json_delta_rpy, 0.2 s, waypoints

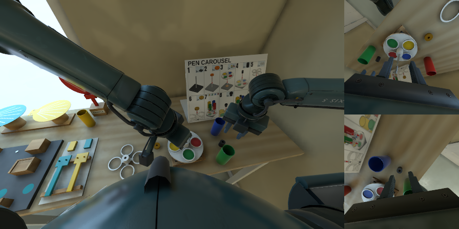R 333 -257 108, 10 -7 -99, -64 -77 -1, 36. L 310 -41 143, 26 -29 -92, 73 69 0, 44. Base. Head -5 47. Camera 108 -7 472, 68 -6 -73, -9 -100 0

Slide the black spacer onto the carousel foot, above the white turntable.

{"right": {"position": {"x": -0.6, "y": 15.3, "z": -25.2}, "rotation": {"roll": -1.2, "pitch": -0.8, "yaw": 5.1}}, "left": {"position": {"x": 2.8, "y": 34.2, "z": -1.1}, "rotation": {"roll": 3.3, "pitch": 2.7, "yaw": -13.2}}, "base": {"forward": 0.1, "left": 0.0, "turn_left": 0.0}, "head": {"pan": 0.1, "tilt": 0.0}}
